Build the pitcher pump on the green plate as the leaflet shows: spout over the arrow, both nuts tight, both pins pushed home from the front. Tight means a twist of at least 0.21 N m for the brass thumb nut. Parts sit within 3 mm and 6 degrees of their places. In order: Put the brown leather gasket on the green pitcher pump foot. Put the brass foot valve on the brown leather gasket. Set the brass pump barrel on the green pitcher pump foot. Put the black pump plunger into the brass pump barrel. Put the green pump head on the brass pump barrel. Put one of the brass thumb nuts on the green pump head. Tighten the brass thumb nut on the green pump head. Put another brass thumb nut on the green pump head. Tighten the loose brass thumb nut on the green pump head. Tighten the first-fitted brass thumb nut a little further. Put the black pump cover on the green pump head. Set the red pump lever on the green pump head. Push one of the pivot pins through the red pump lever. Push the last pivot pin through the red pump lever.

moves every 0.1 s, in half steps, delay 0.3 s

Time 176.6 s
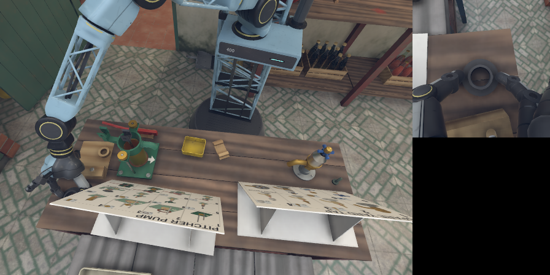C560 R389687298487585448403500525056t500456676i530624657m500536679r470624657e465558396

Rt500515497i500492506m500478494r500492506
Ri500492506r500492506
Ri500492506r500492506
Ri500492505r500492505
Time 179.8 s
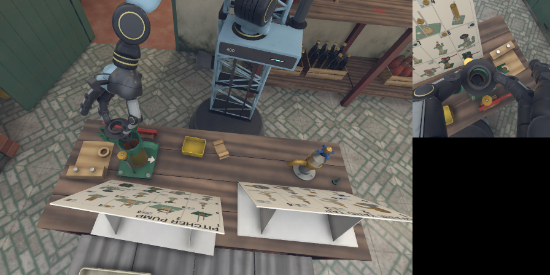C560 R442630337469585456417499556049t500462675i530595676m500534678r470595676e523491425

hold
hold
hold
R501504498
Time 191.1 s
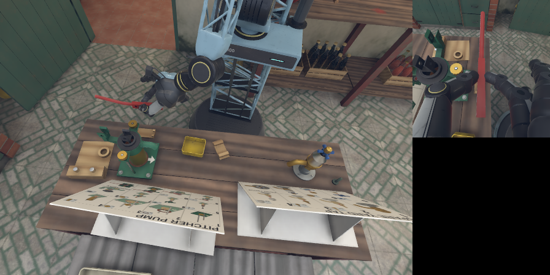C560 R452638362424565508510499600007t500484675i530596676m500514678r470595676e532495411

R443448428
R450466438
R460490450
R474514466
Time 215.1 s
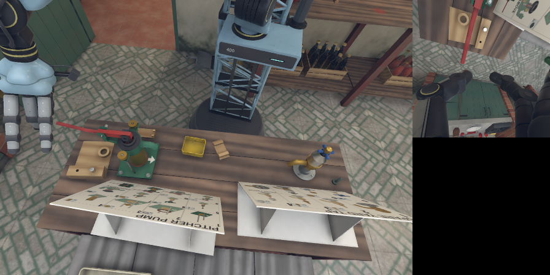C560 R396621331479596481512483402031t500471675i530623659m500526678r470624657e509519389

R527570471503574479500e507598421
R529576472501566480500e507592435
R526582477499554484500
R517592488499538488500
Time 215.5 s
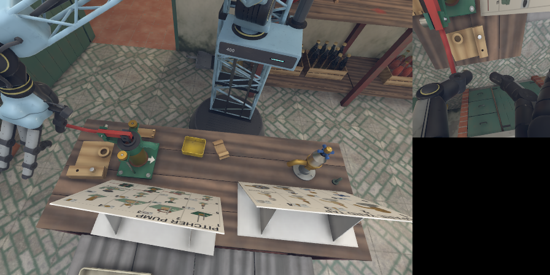C560 R399632323487599496460492409031t500471675i530623659m500526678r470624657e508537373

R510604494497522492500
R506606496497510496500
R500596500498504499500e485542486
R500574500e486532491
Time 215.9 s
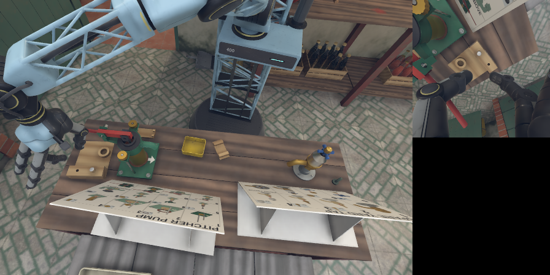C560 R404650319497600499431497428031t500471675i530623659m500526678r470624657e507551366

R500550500
R500526500
R500510500
hold
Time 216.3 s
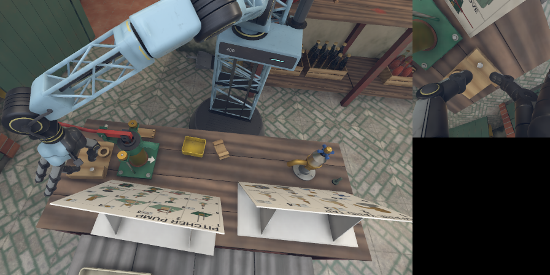C560 R404668319498600499429498430031t500471675i530623659m500526678r470624657e505559363

hold
hold
R501510503t500501500i500502498m500499500
R501522503501500498500t500503500i500501499m500495499r500499501
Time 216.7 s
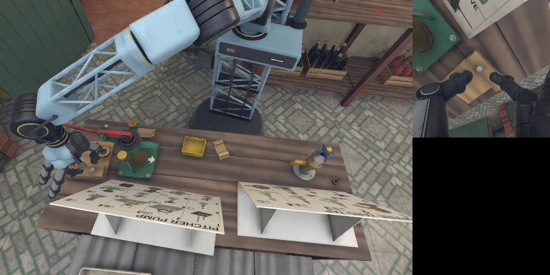C560 R404670319498600498429497430031t500471675i530623659m500526678r470624657e505559363

R501536503t500501500i500502498m500499500r500500499
R499538502i500503497
R500532500r500501499
R500522500
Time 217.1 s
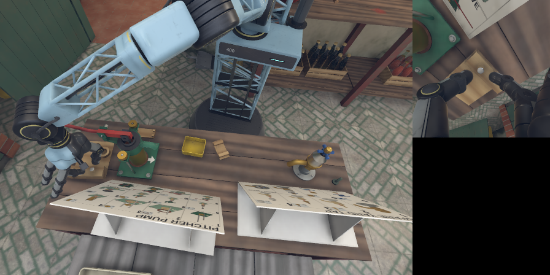C560 R404674319499600499429498430027t500473675i530622659m500524677r470624658e504561362

hold
hold
Ri500504496
Rt500503500i500503497m500497500
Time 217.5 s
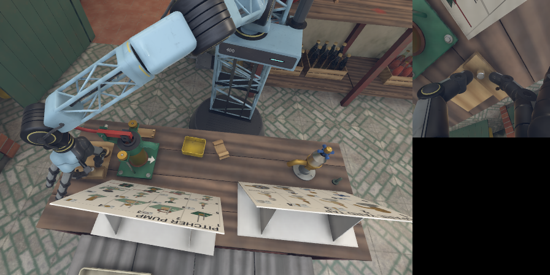C560 R404679320499600499429498430029t500473675i530622659m500525678r470625657e503564362

Rt500504500m500496500
Rm500496500
Rt500504500i500503497m500496500
Rt500504500m500496500
Rt500504500m500496500
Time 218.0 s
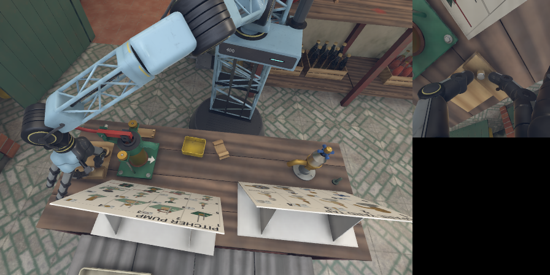C560 R404679320498600499429498430023t500475675i530622660m500522678r470625657e503564362

Rt500504500m500496500
Rt500504500m500496500
Rt500504500m500496500
Rt500503499i500503497m500494498r500499501
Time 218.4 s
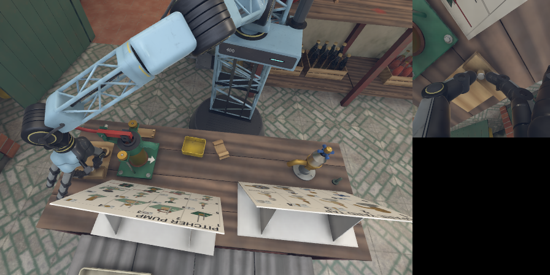C560 R404679320498600499429498430012t500481676i530621660m500516678r470625657e503564362

Rt500510496i500500499m500483493r500494505
Rt500517492i500497503m500472486r500493506
Rt500519491i500494504m500471485r500492506
R500500500t500520491i500494504m500470485r500492506
Ri500493505r500492506
Ri500492505r500492505
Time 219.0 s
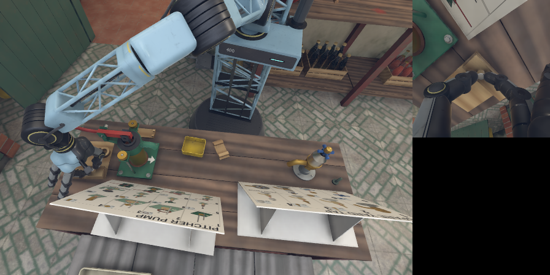C560 R404679320498600499429498430009t500482675i530617664m500514677r470619661e503564362

Ri500492505r500492505
R500498500i500493504r500492505
R500484500i500493504r500492505
R500468500i500494503r500492505
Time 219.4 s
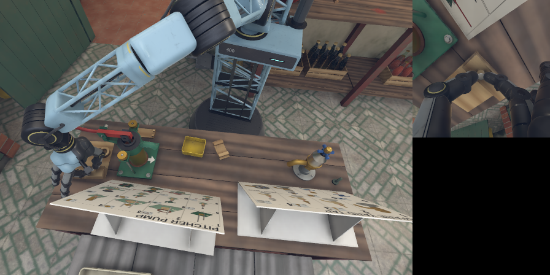C560 R404679320498600499429498430008t500482675i530608670m500514677r470609668e503564362

R502456501r500493504
R502458501i500497501e503474508
R500472500i500496501
hold
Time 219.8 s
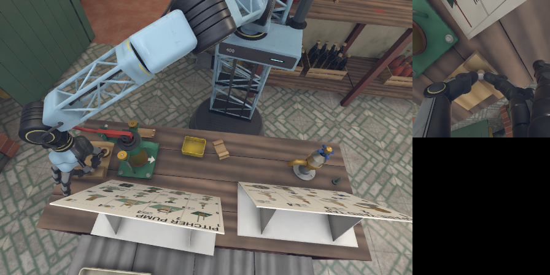C560 R404675319498600499429498430008t500482675i530600674m500514677r470600674e504562362

R499502502501500498500
hold
hold
R501486498
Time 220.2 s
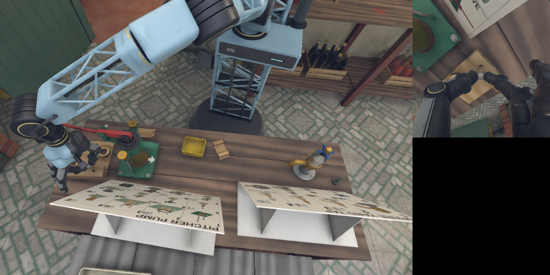C560 R404671319498600499429498430008t500482675i530595676m500514677r470597676e504559363

R501470498
R500442500
R502422501
R502398501
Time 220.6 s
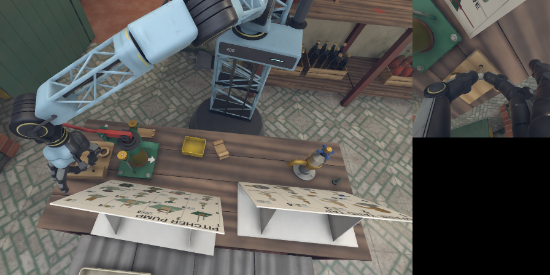C560 R404669319499600499429499430008t500482675i530595676m500514677r470597676e504558364

R502388501e511448523
R503382504497502496500e506442529
R510390511493506492500e504440533
R520406523483514485500e501430545
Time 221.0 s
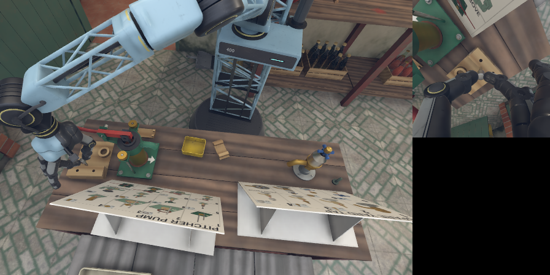C560 R405653320499600499429498430008t500482675i530595676m500514677r470597676e507550366

R531424537473520478500e500422555
R541440553459528469500e501412567
R552452563448532464500
R558466568442536463500
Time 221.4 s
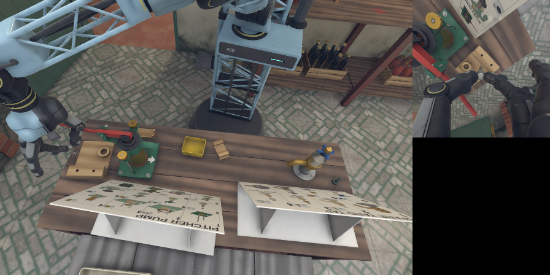C560 R408632322505599490425497434008t500482675i530595676m500514677r470597676e508535375

R559474571441536465500
R559490566440536469500
R559506562440534473500
R559528562437534479500
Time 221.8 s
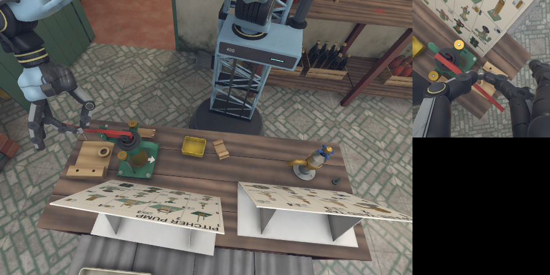C560 R418623334520587454411496454008t500482675i530595676m500514677r470597676e508516392

R559544562435534482500
R559556562434536486500
R560562560432536489500e412554507
R555568553438534495500e398582486
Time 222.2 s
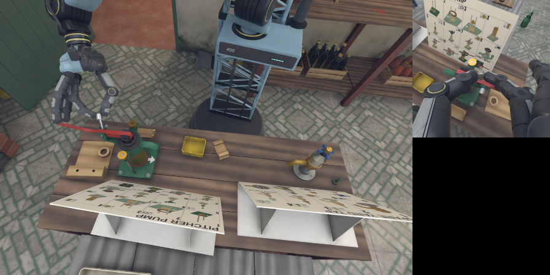C560 R430624345517556419402497478008t500482675i530595676m500514677r470597676e503508407

R543572540448528497500e394602476
R530568525462520500500
R519562511476512499500e423586485
R511544496487506500500e444556502
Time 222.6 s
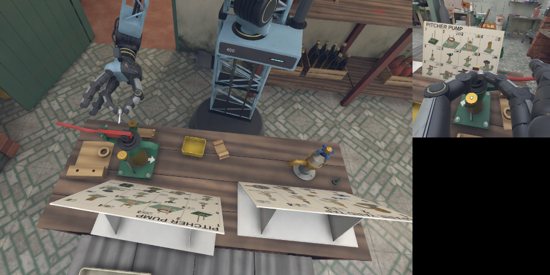C560 R441635356497516401400498503008t500482675i530595676m500514677r470597676e486521406

R503526490e464526514
R500512491498500499500e482508514
Re494502508
hold
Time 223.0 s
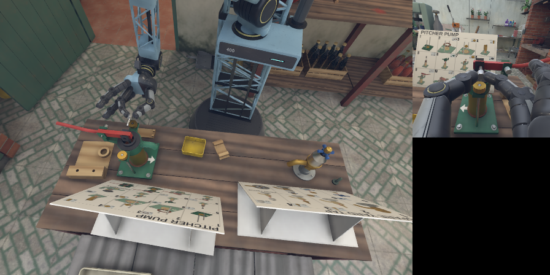C560 R444645357489501401401499511008t500482675i530595676m500514677r470597676e474533405

hold
hold
R500500496500498500500
R502500492498496499500
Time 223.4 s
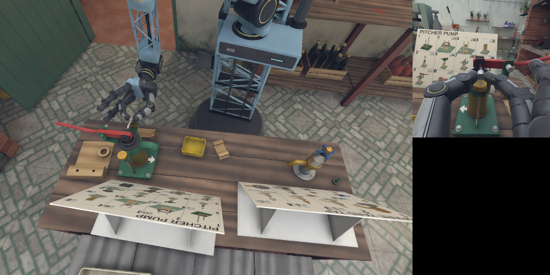C560 R444646356489501401401499511008t500482675i530595676m500514677r470597676e473533407

R503500490498496499500
R501500494
R499500493
R500500491
R500500487
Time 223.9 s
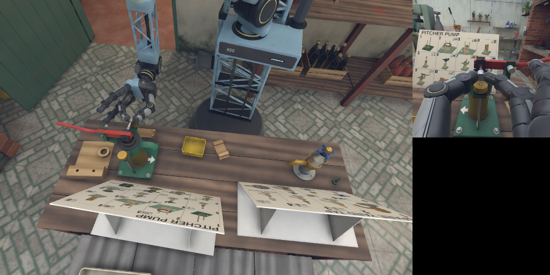C560 R444646355491500400400500509008t500482675i530595676m500514677r470597676e473534406

R499498484
R498498481
R498500481
R499500479
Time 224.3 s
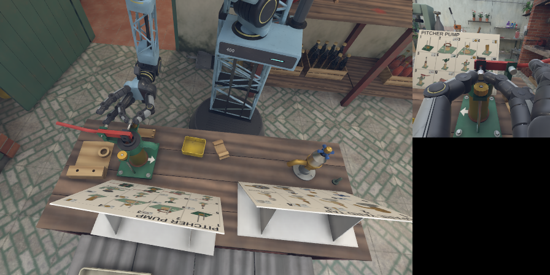C560 R444646353491500400400500509008t500482675i530595676m500514677r470597676e474534405

R499500479
R499500479
R500500482
R499498488
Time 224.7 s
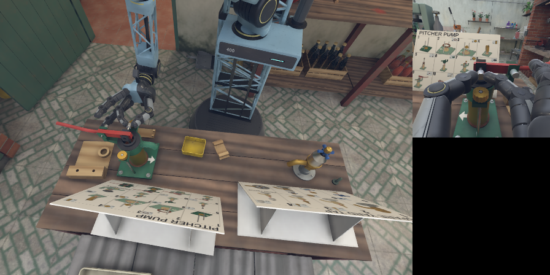C560 R443646349491500400400500509008t500482675i530595676m500514677r470597676e475534404

R499498493
hold
hold
hold
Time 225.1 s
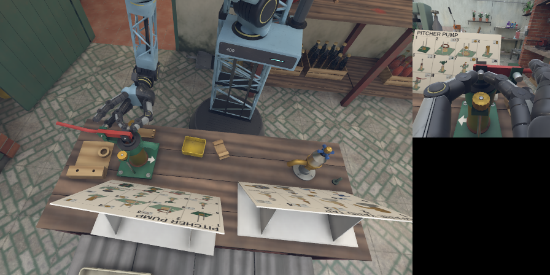C560 R443646346491500400400500509008t500482675i530595676m500514677r470597676e475534403

Rt500510496m500484493
R501500498t500500499m500499500
Rt500499500m500501500
hold
R500500500t500499500
Ri500502499m500501500r500502499
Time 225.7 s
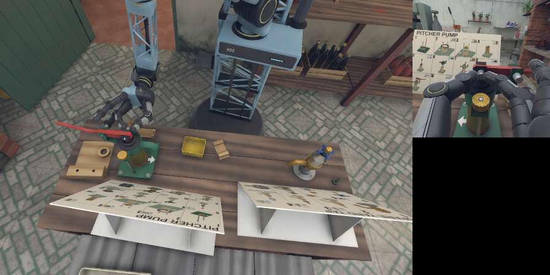C560 R443646345491500400400500509011t500481675i530595676m500515678r470597676e475534403

Rt500495500i500504498m500505500r500504498
Rt500491500i500516492m500509500r500515491
Rt500493500i500520489r500516490
Rt500497500i500516490m500504500r500516489
